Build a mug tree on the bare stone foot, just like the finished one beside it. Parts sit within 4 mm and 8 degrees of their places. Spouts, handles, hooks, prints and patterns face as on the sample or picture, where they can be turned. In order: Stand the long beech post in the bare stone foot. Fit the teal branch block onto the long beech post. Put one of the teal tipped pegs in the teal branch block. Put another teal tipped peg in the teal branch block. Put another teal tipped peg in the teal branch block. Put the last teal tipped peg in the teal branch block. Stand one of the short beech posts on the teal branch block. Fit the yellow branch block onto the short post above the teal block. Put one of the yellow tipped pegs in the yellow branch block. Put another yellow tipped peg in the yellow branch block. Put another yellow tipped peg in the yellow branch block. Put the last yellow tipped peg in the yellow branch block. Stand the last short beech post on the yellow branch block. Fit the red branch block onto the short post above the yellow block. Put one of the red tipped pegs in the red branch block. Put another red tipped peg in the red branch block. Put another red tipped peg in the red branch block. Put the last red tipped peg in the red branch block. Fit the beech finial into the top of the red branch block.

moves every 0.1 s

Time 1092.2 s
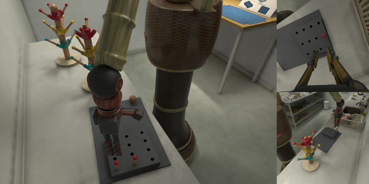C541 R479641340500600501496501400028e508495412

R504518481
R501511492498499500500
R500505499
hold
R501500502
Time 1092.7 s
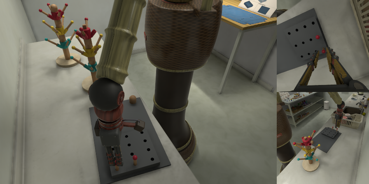C541 R480645336501600499498499400028e508504409

hold
hold
hold
hold
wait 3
R500498503
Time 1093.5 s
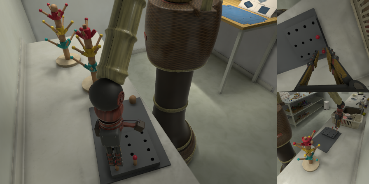C541 R480646336501600499498499400028e508504409

hold
R500497503
hold
hold
hold
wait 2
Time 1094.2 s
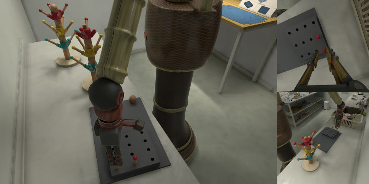C541 R479646336501600499498499400028e508504410

R500504499502500501500
R499512498504500501500
R500523498504500500500
R499529499503500500478
R500528502
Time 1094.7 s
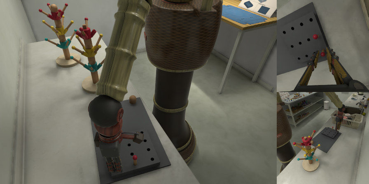C541 R479657335500600506498506400028e508517408

R501519503
R501507502
R501501503
R501498502
R501498502500500500480
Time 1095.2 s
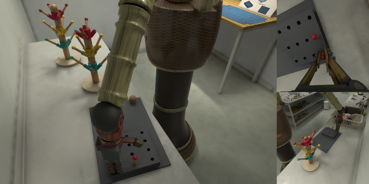C541 R479661335500600505498505400014e508522408

hold
hold
hold
hold
hold
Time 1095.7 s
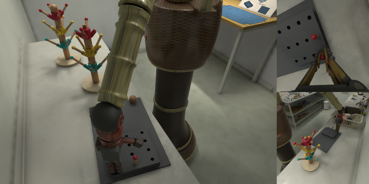C541 R479661335500600505498505400012e508523408

R501490502
R501483502
R501476503
R501475508499501500500
R497474518498504500500
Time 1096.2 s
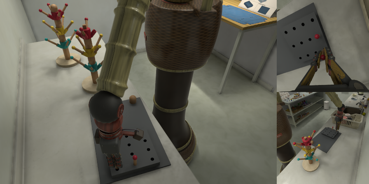C541 R478652337500600504497504400012e508513408

R495475532497508500500
R493474545495513500500
R491470552493518501500
R490467558491523502500
R490467562490527503500
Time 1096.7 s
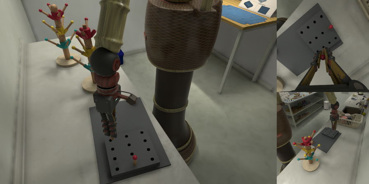C541 R473638361497599490467490406012e503484420

R491466564489530503500
R491466562489532503500
R493471551491528502500
R496479536493521501500
R496484526494517500500
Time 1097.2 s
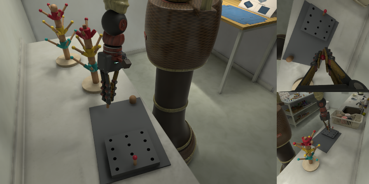C541 R469624387485596477429473435012e502461438

R496486524494515500500
R496485527493515500500
R497484529492515500500
R497484529492514500500
R497485528493514500500
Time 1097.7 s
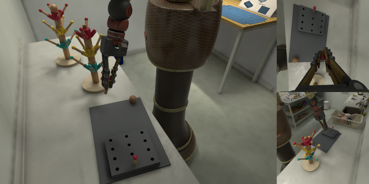C541 R467617399478593470416467457012e506456453

R496486524493515500500
R496485524493515500500
R497482531493518501500
R497478537492521502500
R497476542491522502500
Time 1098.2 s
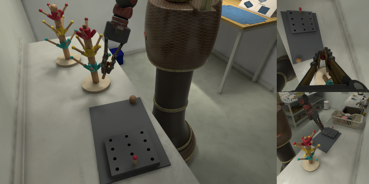C541 R465609413468588466408463490012e510448464

R496472549489525504500
R495469556488529505500
R495467561488530505500
R494467562489529505500
R494470563491527505500
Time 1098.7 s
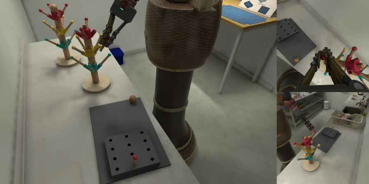C541 R461592445444577469420461546012e519438483

R494473562493524505500
R494477558497519504500
R494481553501516503500
R496487540503511501500
R498493526503507501500
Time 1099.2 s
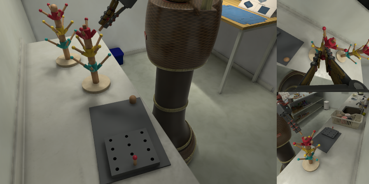C541 R458582470434573483438459567012e527431497

R498497513
R499498506
hold
hold
R502499502500501500500
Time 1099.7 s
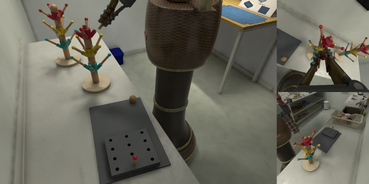C541 R458582472433573486439458567012e527431497

hold
hold
hold
hold
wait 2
R494495498499499499500
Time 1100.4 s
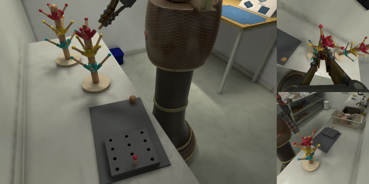C541 R458582472433573486440458568012e527431497

R488493495499499498500
R487497495500499498500
R492503498
R495507500
R497506501502497501500
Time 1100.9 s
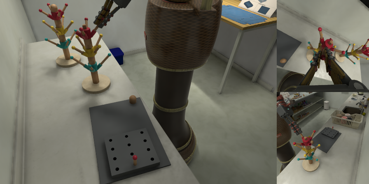C541 R453583470435575485438459567012e524431496

R499505502516483504500
R502505503531467508500
R503506503540459510500
R502507503543458510500
R502507504544458510500
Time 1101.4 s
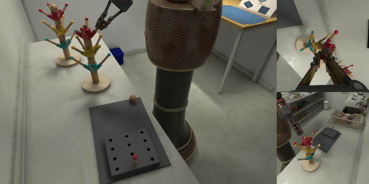C541 R452586471431572488428431500012e517434490

R502506504544458510500
R502504504545459509500
R501503503546460508500
R501502503546460507500
R500501502540465506500
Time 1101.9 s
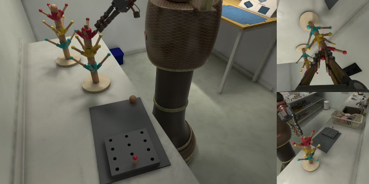C541 R453588471426567492480467408012e509437481

R501501502510492501500
R501501501477522496500
R501501500458538494500
R501501500454541494500
R501501501454540494500e506501510
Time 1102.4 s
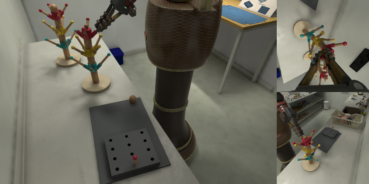C541 R452588471427568493449438441012e511438482

R501501501454540494500
R500501501453540494500
R500501500456537494500
R500500501472523496500
R501500501489509498500
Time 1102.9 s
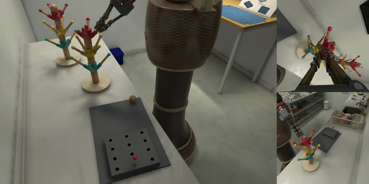C541 R452589471427567488433433531012e515439488

R501500501498502499500
hold
R501500501503497500500
R500501502518483502500
R498502503535468504500
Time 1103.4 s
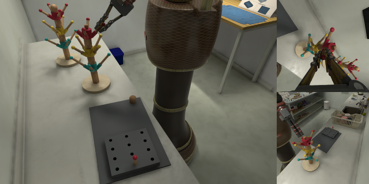C541 R452589471427568488432430521012e514439488

R496503503545461505500
R496504502547459506500
R497504502547459506500
R499502502547460507500
R500501503547460507500
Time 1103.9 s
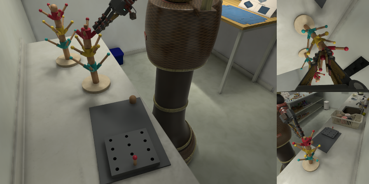C541 R450590471426567492461447425012e507440481

R501501502544463506500
R501501502529476503500
hold
hold
R501501503501499499500
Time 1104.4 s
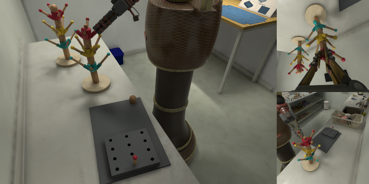C541 R450590471424565493494482402012e505441478

hold
hold
R501502501481515500500
R501503500462531501500
R501504500453539499500
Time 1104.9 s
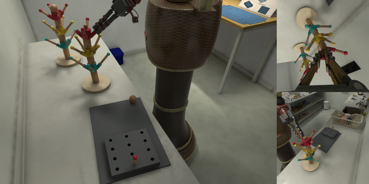C541 R450590471422562492475458413012e505443478

R501504499451539495500
R502504500451538493500e505501508
R502504501451536493500
R501504501451536493500
R500504501454533493500
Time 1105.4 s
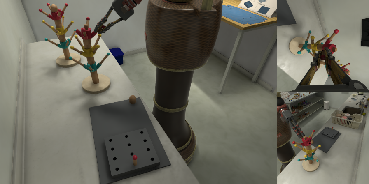C541 R451591470422562489437423513012e510444482

R501504502470521495500
R501504502488509497500
hold
hold
hold
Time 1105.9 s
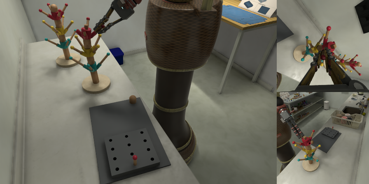C541 R451591470422562488439429535012e512444484

hold
R499500502501499494500
R499497502501498490500
R499493503501498488500
R501492503502498489517
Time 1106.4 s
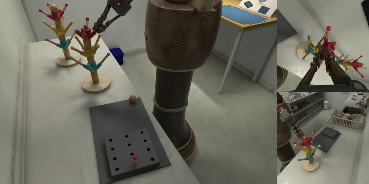C541 R450589470431571487429437533012e514439489

R502493503501499493500
hold
R502497501500500500500
hold
hold
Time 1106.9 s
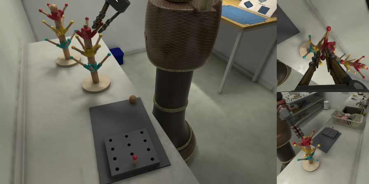C541 R450588471434574488427440532019e516435491

hold
hold
R502498502
R506493502
R511487503
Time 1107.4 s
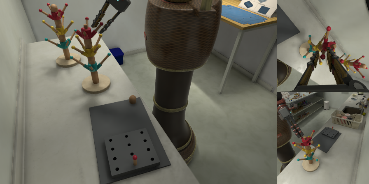C541 R451587471434574488426440532029e517434492

R517481504
R520478504
R522480497499497500500
R522484487498494499500
R525491470498490499500
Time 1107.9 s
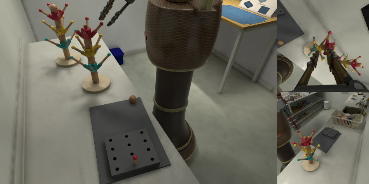C541 R462578468435574483425441529029e530427497

R528498454499485499500
R529505443501481500500
R527510440503478500500
R524515440505476498500
R521518442507474497500
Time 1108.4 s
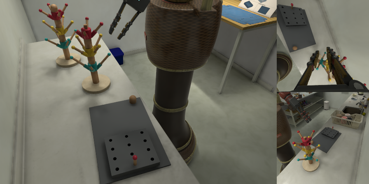C541 R474582441443576468420441502029e531429487

R518521445509473496500e485512466
R515525447511472495500e481514463
R511529447511471495500e477519461
R509533448512469495500e476525461
R507535448513467497500
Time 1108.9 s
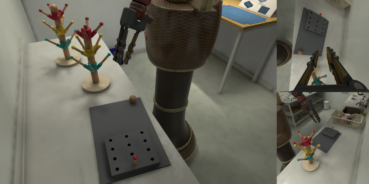C541 R482598410470588462430453446029e522437467

R505537448515466498500
R505539447516466500500
R506541446516466500500
R509541443516466500500
R511539441515466500500
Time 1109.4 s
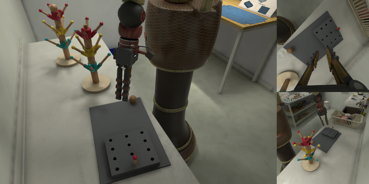C541 R484618385488596476470473408029e514456442

R514536440513467499500
R515534442512470498500
R516531443510474497500
R517529445509478497500
R516525451506483497500
